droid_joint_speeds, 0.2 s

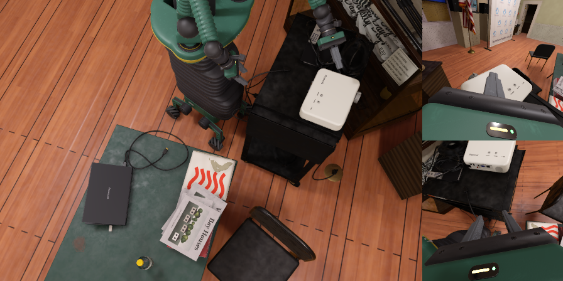R joints 48 -7 21 131 43 53 88, 407 -223 532, 38 38 -85, 64 -77 -6, 52. L joints 3 34 0 102 119 37 32, 711 94 529, 79 -48 -38, -56 -82 -14, 0. Torso joints 829. Base. Camera 807 -933 1819, -23 27 -93, 78 63 -1

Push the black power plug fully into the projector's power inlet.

[-0.50, 0.32, 0.62, 0.06, -0.10, -0.99, 0.75, 0.53, -0.30, 0.37, -0.05, -0.75, 0.67, -1.07, 0.23, 1.00, 0.000, 0.000, 0.000, 0.00]
